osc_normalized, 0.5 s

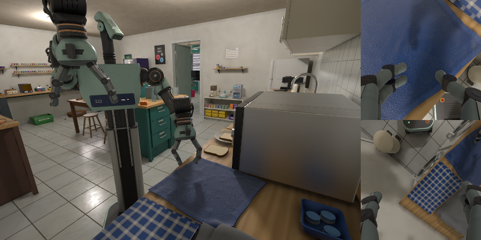R 623 13 1274, 0 0 -100, 0 100 0, 126, tips 0 -75 146, 12 74 147, -12 74 147. L 507 322 979, 39 -1 -92, -10 -99 -4, 47, tips 0 33 146, 12 -31 147, -12 -31 146. Camera 1132 167 1347, -94 19 -29, 21 98 -3

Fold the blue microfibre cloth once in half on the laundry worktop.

[0.002, -0.001, -0.001, 0.000, 0.000, 0.000, -1.00, 0.000, 0.000, 0.000, 0.000, 0.000, 0.000, 0.000, 0.000, 0.000, 0.233, -0.284, -0.026, -0.229, 0.102, 0.462, 0.26, 0.000, 0.000, 0.000, 0.000, 0.000, 0.000, 0.000, 0.000, 0.000]
